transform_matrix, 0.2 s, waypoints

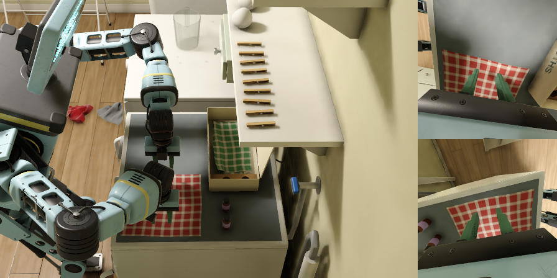R 442 -255 68, 0 0 -100, -100 1 0, 38. L 442 -42 69, -1 0 -100, 100 -2 -1, 38. Base. Camera 539 -1135 1359, 3 68 -73, 100 -3 2
right matrix: -0.009 -1.000 -0.001 0.442 -1.000 0.009 0.002 -0.255 -0.002 0.001 -1.000 0.068; gripper: 0.038
left matrix: 0.015 1.000 -0.005 0.442 1.000 -0.015 -0.001 -0.042 -0.001 -0.005 -1.000 0.069; gripper: 0.038
base: 0.000 0.000 0.000

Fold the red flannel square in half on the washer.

right matrix: -0.024 -1.000 0.007 0.435 -1.000 0.024 -0.005 -0.265 0.005 -0.007 -1.000 0.015
left matrix: 0.007 1.000 -0.005 0.442 1.000 -0.007 0.000 -0.038 0.000 -0.005 -1.000 0.015
base: -0.001 0.000 0.001
